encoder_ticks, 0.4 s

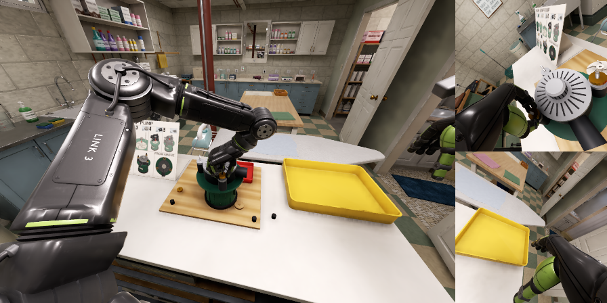R joints 119 43 -93 84 -96 81 -138, 578 -241 1208, -1 0 -100, 100 -4 -1, 96, tips 15 -12 123, 21 106 124, 4 106 125, -13 107 122, -28 104 102. L joints 128 27 -128 98 112 -107 164, 438 237 1080, 0 1 -100, 34 -94 -1, 17, tips 13 -30 124, 23 -63 125, 6 -61 125, -10 -43 56, -22 -42 51. Torso joints 434. Base. Camera 102 39 1423, 74 39 -55, 47 -88 0
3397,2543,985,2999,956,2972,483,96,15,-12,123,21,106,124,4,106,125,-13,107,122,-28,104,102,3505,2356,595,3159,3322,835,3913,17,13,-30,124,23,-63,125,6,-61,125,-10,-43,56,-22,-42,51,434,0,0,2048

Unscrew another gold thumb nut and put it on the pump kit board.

3398,2544,985,3000,956,2973,484,96,15,-12,123,21,106,124,4,106,125,-13,107,122,-28,104,102,3518,2372,605,3204,3271,851,3838,33,15,-22,124,23,-71,125,6,-71,125,-10,-42,57,-21,-41,51,434,0,0,2048
